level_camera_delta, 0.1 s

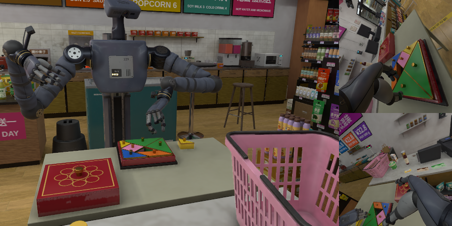R -401 138 1014, 84 50 21, 19 9 -98, 96, tips 15 -12 123, 23 106 124, 6 106 125, -10 40 66, -21 39 59. L -42 378 1149, 24 93 -29, 73 2 68, 36, tips 15 -21 125, 24 -73 126, 6 -72 125, -10 -40 66, -21 -39 59. Base. Camera 482, 0 25 97, 100 -2 0

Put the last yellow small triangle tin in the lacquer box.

R500500500t500500500i500500500m500500500r500499500l500500500 L518500509500480500501t500500500i500500500m500500500r500500499l500500500 B500500500
